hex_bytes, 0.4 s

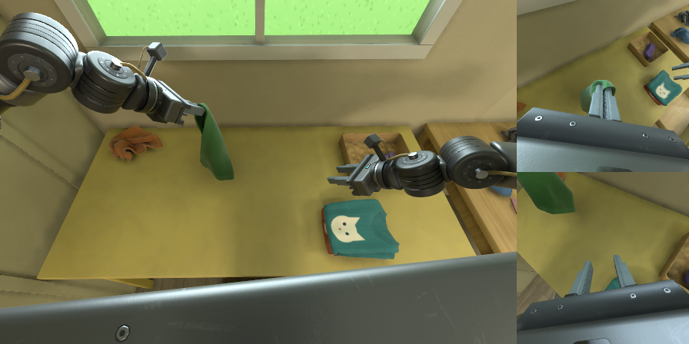R 224 533 332, -49 74 45, 67 0 74, 38. L -151 376 424, 50 71 50, 70 1 -71, 3. Base. Head -6 57. Camera 1604, 0 84 54, 100 0 0

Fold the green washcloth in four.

7F27ED8498388747BEA748138247F47B0848AFBFBD800800800800800
